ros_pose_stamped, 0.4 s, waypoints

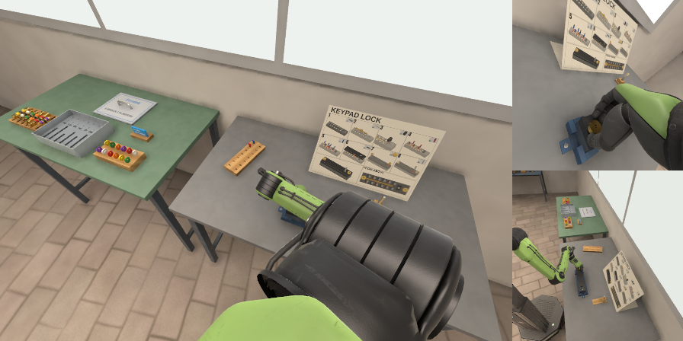R 288 -441 77, 1 -3 -100, -47 -88 2, 31, tips 15 24 124, 23 70 125, 6 69 125, -10 40 61. Base. Head -46 52. Camera 104 -54 786, 43 -45 -78, -72 -70 0
pose: {position: {x: 0.2880, y: -0.4413, z: 0.0772}, orientation: {x: 0.970, y: -0.242, z: 0.010, w: 0.012}}
gripper: {position: 0.0308}
thumb: {thumb_x: 0.0149, thumb_y: 0.0236, thumb_z: 0.1238}
index: {index_x: 0.0234, index_y: 0.0696, index_z: 0.1254}
middle: {middle_x: 0.0060, middle_y: 0.0692, middle_z: 0.1252}
ring: {ring_x: -0.0098, ring_y: 0.0400, ring_z: 0.0613}
base: {forward: 0.0000, left: 0.0000, turn_left: 0.000}
head: {pan: -0.799, tilt: 0.900}

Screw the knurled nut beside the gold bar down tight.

pose: {position: {x: 0.2880, y: -0.4421, z: 0.0794}, orientation: {x: 0.992, y: 0.129, z: 0.001, w: 0.003}}
gripper: {position: 0.0320}
thumb: {thumb_x: 0.0150, thumb_y: 0.0232, thumb_z: 0.1239}
index: {index_x: 0.0234, index_y: 0.0706, index_z: 0.1254}
middle: {middle_x: 0.0059, middle_y: 0.0695, middle_z: 0.1254}
ring: {ring_x: -0.0098, ring_y: 0.0401, ring_z: 0.0658}
